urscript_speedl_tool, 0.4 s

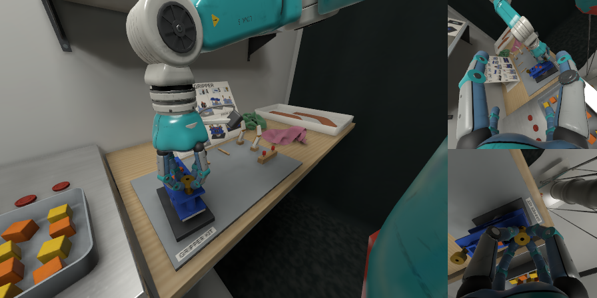R -67 177 216, 1 100 0, -55 0 -83, 19, tips 0 -17 123, 16 0 123, 0 16 123, -16 0 123. L -298 -85 101, 66 46 60, 67 0 -74, 126, tips 0 73 123, 73 0 123, 0 -73 123, -73 0 123. Base. Head -42 28. Camera 1180, 0 47 88, 100 0 0

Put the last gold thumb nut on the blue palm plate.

speedl(in_tool([-0.001, -0.002, -0.010, 0.01, 0.00, -1.02]), a=5) # right
rq_move(199) # right
set_thumb([0.000, -0.011, 0.001]) # right
set_index([0.010, 0.000, 0.001]) # right
set_middle([0.000, 0.010, 0.001]) # right
set_ring([-0.010, 0.000, 0.001]) # right
speedl(in_tool([0.000, 0.000, 0.000, 0.00, 0.00, 0.00]), a=5) # left
rq_move(0) # left
set_thumb([0.000, 0.000, 0.000]) # left
set_index([0.000, 0.000, 0.000]) # left
set_middle([0.000, 0.000, 0.000]) # left
set_ring([0.000, 0.000, 0.000]) # left
set_base([0.000, 0.000, 0.000])
set_head([0.00, 0.00])
